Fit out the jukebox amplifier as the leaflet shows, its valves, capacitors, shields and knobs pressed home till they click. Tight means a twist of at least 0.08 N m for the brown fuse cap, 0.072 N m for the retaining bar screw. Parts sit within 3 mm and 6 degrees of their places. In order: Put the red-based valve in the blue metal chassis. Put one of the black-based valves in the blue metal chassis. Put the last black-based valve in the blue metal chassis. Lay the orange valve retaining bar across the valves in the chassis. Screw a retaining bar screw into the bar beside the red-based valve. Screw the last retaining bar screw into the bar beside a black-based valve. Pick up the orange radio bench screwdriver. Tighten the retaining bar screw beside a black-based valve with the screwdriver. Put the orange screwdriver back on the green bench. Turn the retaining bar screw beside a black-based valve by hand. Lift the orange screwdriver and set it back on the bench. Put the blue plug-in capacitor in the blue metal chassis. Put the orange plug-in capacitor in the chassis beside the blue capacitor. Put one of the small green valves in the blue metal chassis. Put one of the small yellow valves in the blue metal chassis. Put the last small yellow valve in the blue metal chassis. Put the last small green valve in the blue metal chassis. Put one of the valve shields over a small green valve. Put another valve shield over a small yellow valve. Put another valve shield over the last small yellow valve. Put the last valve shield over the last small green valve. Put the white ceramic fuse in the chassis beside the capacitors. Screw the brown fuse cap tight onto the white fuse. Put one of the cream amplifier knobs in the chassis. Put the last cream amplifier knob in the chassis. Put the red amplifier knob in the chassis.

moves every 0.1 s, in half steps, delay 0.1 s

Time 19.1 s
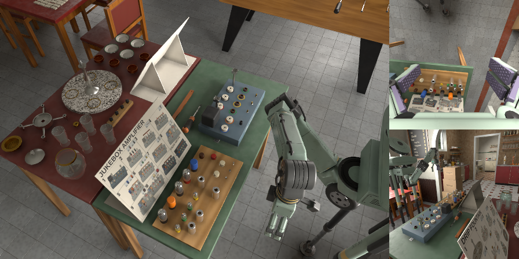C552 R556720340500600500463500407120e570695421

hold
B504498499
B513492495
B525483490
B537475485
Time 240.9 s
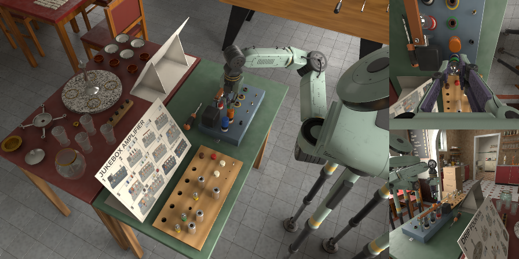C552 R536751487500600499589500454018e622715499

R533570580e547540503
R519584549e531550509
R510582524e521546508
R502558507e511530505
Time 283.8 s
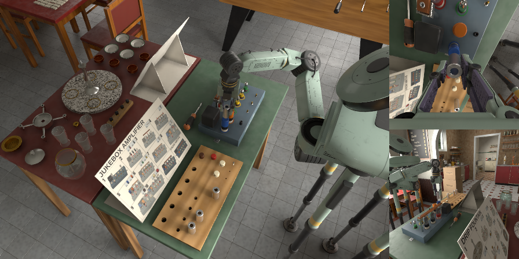C552 R532748478500600500598500481026e616715500

R545518613500490500500e572500489
R538532594502494501500e554514494
R524534561502496499500e531522501
R515530535
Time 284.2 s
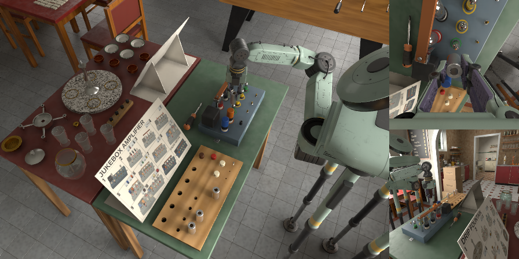C552 R541754498500600499599500486026e628718499

R504516514
R501506504
hold
hold
R500516500
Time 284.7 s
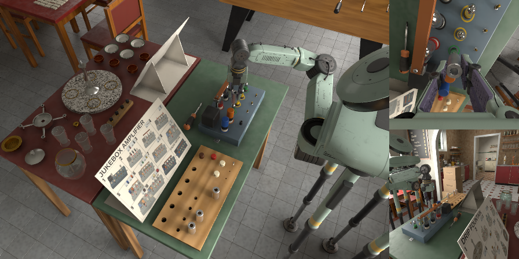C552 R541756499500600500599500487026e628719499

R498532499
R498538499
R500538500e510516503
R500540500e510516503
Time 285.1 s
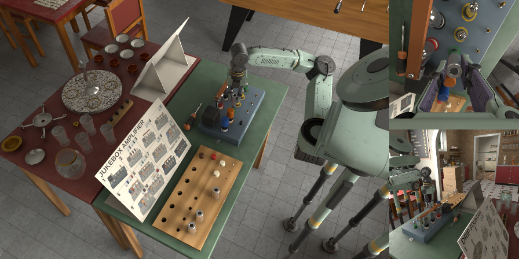C552 R541763499500600500599500487026e629723500

R500542500499502502500e507520504
R500538500499514502500e506516502
R500528500500530500500e506506500
R498516499500536500500e501494498
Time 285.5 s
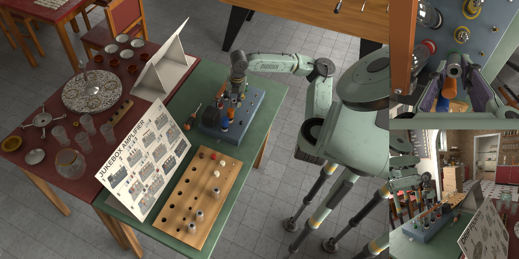C552 R541771499500600500598500479026e630726501

R498506499500536500500
R500502500500538500500
R501500498500536500500
R501500498500536500500
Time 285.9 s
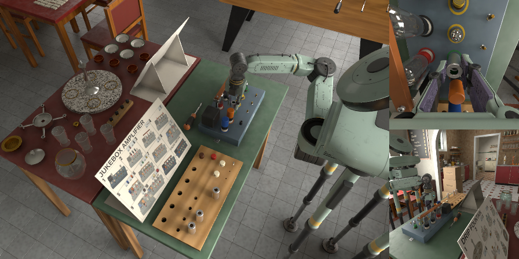C552 R541773499500600500588500452026e631724500

R502500501499536502500
R501500502499536502500e505486495
R499502502500534500500
R500502500500522500500
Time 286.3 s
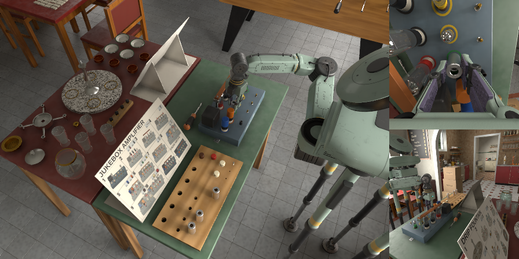C552 R541773500500600500572500430026e631721499

R498504499500506500500
hold
hold
hold
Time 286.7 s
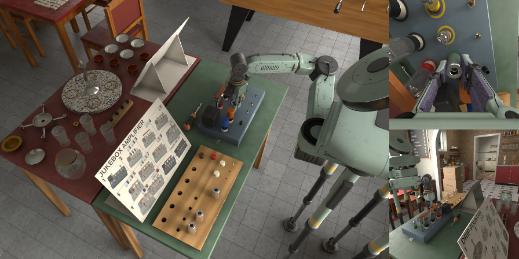C552 R541773499500600500568500426026e631721499

R500510500
R500518500
R500520500
R500526500
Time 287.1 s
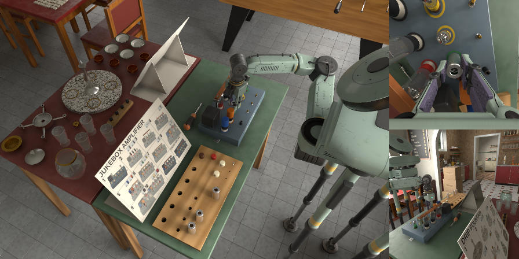C552 R541774499500600500568500426026e631722500

R500528500
hold
R498518501
R498512501
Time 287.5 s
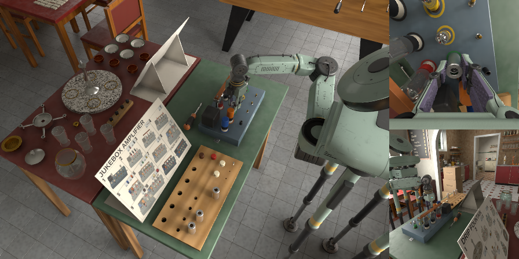C552 R541775499499600500568501426026e631723500

R498510499
hold
hold
R500508500500500500512
hold
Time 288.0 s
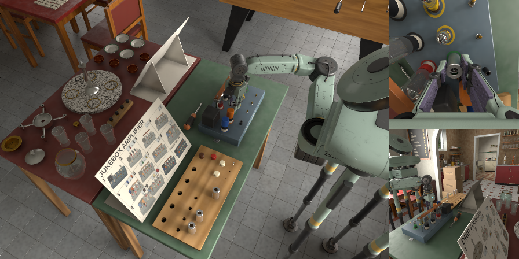C552 R541775499500600500568500426026e631723500

hold
R500498500
hold
hold
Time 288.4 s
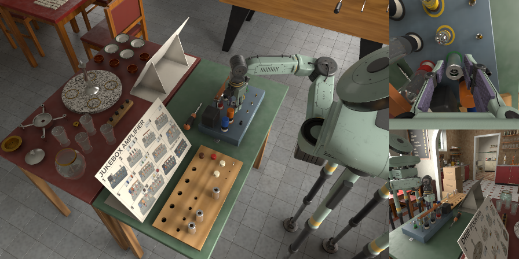C552 R541775499500600500568500426038e631723500

hold
hold
R500486500e499486496
R500470500
R500446500
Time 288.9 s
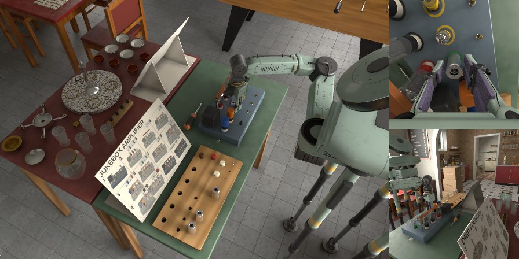C552 R541773499500600500568500426038e631721499

R499432496
R494438476e490464491
R490456449500498500503e486466492
R480476415500494500500e474472497
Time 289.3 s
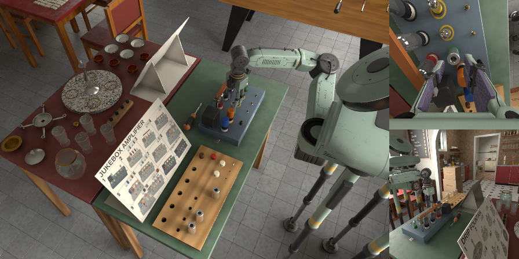C552 R540760496500600500568500426039e629714497

R472494386500492500500e461476499
R470506373500492500500e448476500
R471512369498490499500e431496509
R469516367498486499500e412512517
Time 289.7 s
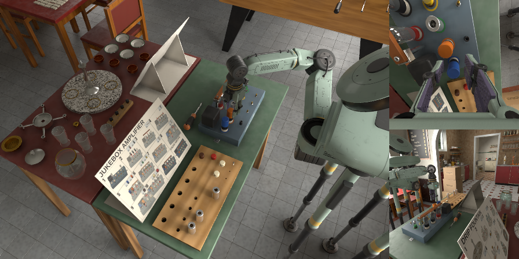C552 R535759471500600501572501431041e618710498

R469524367498484499500e402504508
R469530367498482499500e387514503
R469532367498482499500e376518496
R468534364498482501500e366516483
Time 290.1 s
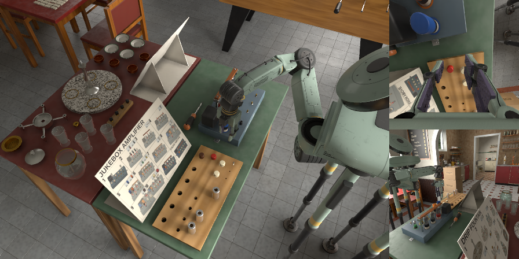C552 R528764442500600501580500440041e594712498

R468532364498484501500e357522470
R469526367498486501500
R469522368498488501500
R473518376500492500500e376516431
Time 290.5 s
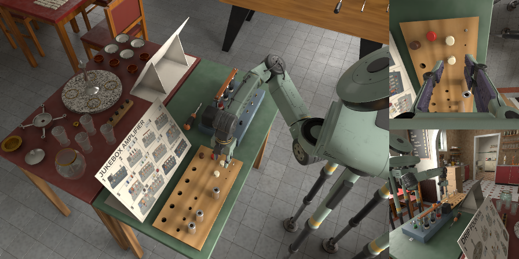C552 R521771413500600500586500449041e564713488

R475514391500494500500e391522430
R481510422498494501500e432510447
R487506451
R493502479
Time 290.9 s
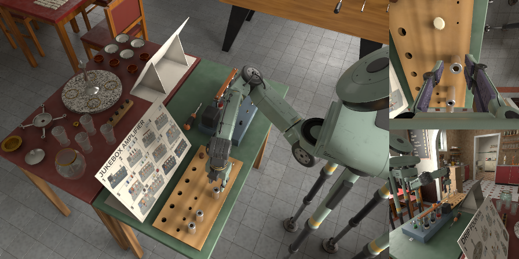C552 R516773393500600501589500454041e547715476

hold
hold
hold
R500524500
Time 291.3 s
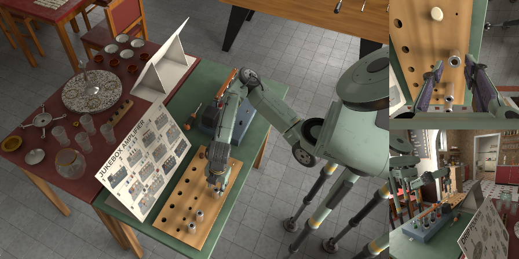C552 R516773391500600500589500454041e546716476

R500546500
R500546500
R500530500500500500473
R500518500
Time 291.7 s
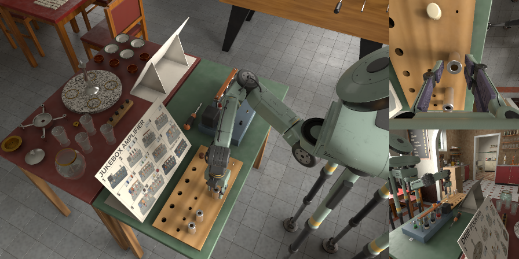C552 R516781391500600500589500454041e545720477

hold
hold
hold
hold
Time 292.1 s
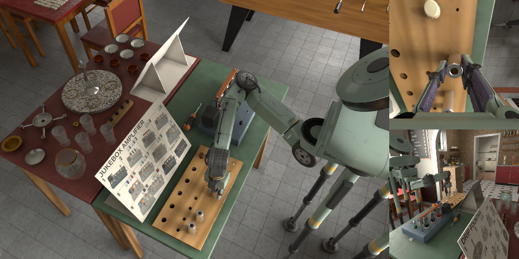C552 R516783391500600500589500454027e545721477

hold
hold
R505482518e519488514
R511458541500498500500e539480530
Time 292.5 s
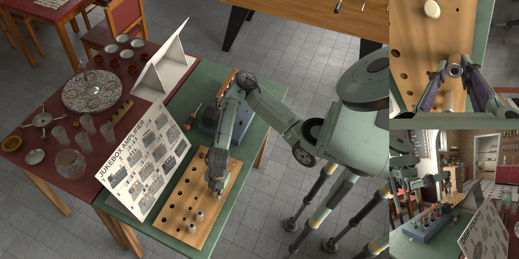C552 R516783391500600500589500454026e546719478

R525426574500496500500e570480553
R534406601501496498500e597482567
R542400622501494498500e615492570
R549412626501490498500e617506563
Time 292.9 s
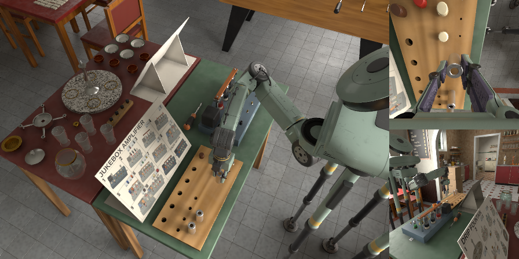C552 R522765409499600499590501456026e567716491

R553440629502488499500e634500555
R554468632502488499500e653490541
R551488627503486497500e652490527
R550496631502484499500e651496512
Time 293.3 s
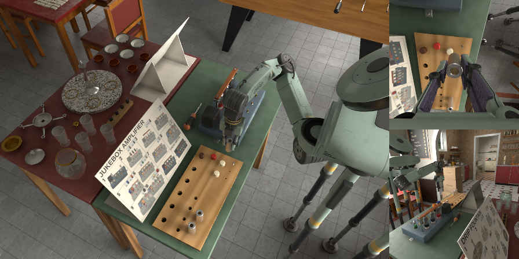C552 R533754438499600500593501464026e599716501

R548500630501484498500e642500499
R547502634501484498500e630502489
R538500636502484499500e609496481
R531500638502486499500e588490477
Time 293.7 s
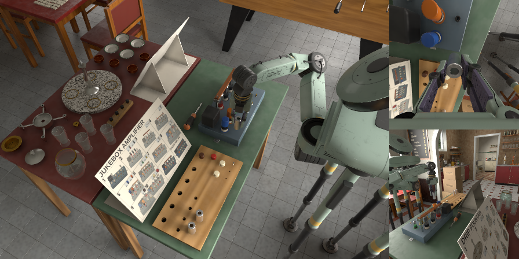C552 R544754466500600499597500476026e627717499

R525500638502488501500e558504485
R515502637502490501500e537494486
R506506633502492501500e515492492
R499508614e497504503
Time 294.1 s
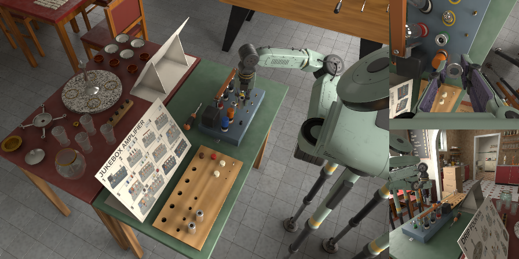C552 R548754495500600499599500485026e636716496

R495512584502496499500e490512507
R493514552e490510507
R495508524
R498504508502500501500
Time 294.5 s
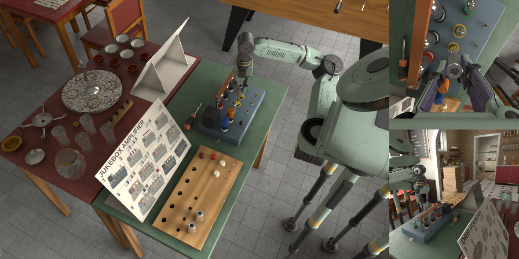C552 R548756511500600499599500487026e634718498

hold
R498500499
hold
hold
hold
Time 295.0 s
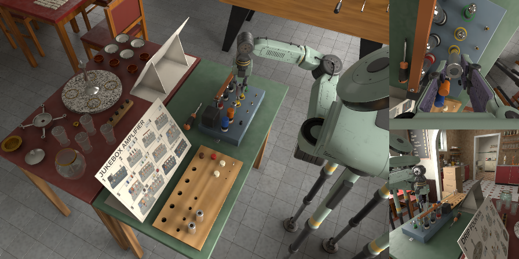C552 R548757512500600500599500487026e634718498

R498498499
hold
R500500500
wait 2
R500516500
R501532498
